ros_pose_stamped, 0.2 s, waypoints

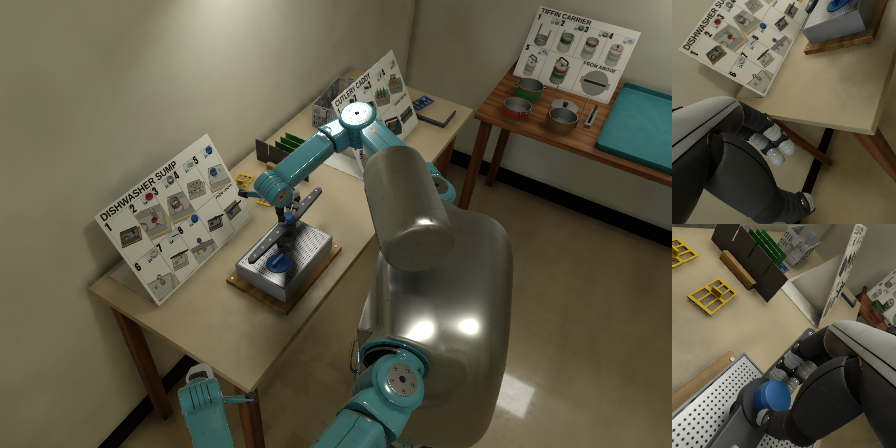R 447 -343 146, 0 1 -100, -14 -99 -1, 26, tips 16 26 124, 24 68 125, 6 67 125. L 418 239 168, 0 0 -100, -64 77 0, 42, tips 15 -19 125, 24 -76 125, 6 -75 125. Base. Camera 62 694 1241, 16 -68 -71, -96 -26 4
right_pose: {position: {x: 0.4474, y: -0.3427, z: 0.1462}, orientation: {x: -0.998, y: 0.070, z: -0.001, w: 0.003}}
right_gripper: {position: 0.0265}
right_thumb: {thumb_x: 0.0159, thumb_y: 0.0256, thumb_z: 0.1238}
right_index: {index_x: 0.0244, index_y: 0.0676, index_z: 0.1251}
right_middle: {middle_x: 0.0063, middle_y: 0.0665, middle_z: 0.1249}
left_pose: {position: {x: 0.4181, y: 0.2394, z: 0.1682}, orientation: {x: 0.339, y: -0.941, z: -0.002, w: 0.001}}
left_gripper: {position: 0.0418}
left_thumb: {thumb_x: 0.0150, thumb_y: -0.0186, thumb_z: 0.1248}
left_index: {index_x: 0.0237, index_y: -0.0756, index_z: 0.1253}
left_middle: {middle_x: 0.0062, middle_y: -0.0754, middle_z: 0.1254}
base: {forward: 0.0000, left: 0.0000, turn_left: 0.000}

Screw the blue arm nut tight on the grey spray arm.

right_pose: {position: {x: 0.4484, y: -0.3426, z: 0.1462}, orientation: {x: -0.999, y: -0.035, z: -0.002, w: -0.001}}
right_gripper: {position: 0.0281}
right_thumb: {thumb_x: 0.0159, thumb_y: 0.0251, thumb_z: 0.1237}
right_index: {index_x: 0.0242, index_y: 0.0682, index_z: 0.1250}
right_middle: {middle_x: 0.0063, middle_y: 0.0672, middle_z: 0.1248}
left_pose: {position: {x: 0.4182, y: 0.2395, z: 0.1680}, orientation: {x: 0.339, y: -0.941, z: -0.002, w: 0.001}}
left_gripper: {position: 0.0421}
left_thumb: {thumb_x: 0.0149, thumb_y: -0.0188, thumb_z: 0.1248}
left_index: {index_x: 0.0238, index_y: -0.0764, index_z: 0.1253}
left_middle: {middle_x: 0.0061, middle_y: -0.0754, middle_z: 0.1253}
base: {forward: 0.0001, left: -0.0002, turn_left: 0.000}
